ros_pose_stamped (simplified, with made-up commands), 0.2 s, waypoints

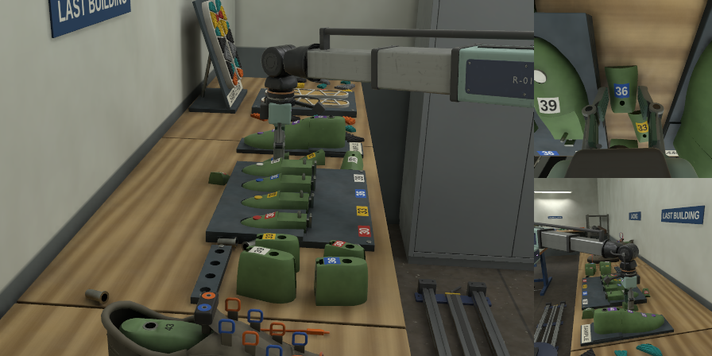R 652 -488 29, 0 0 -100, 4 -100 0, 45. Camera 547 1041 517, 8 -94 -34, -100 -9 2
pose: {position: {x: 0.6515, y: -0.4879, z: 0.0293}, orientation: {x: 1.000, y: 0.022, z: 0.002, w: 0.001}}
gripper: {position: 0.0445}

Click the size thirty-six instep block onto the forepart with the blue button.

gripper: {position: 0.0067}
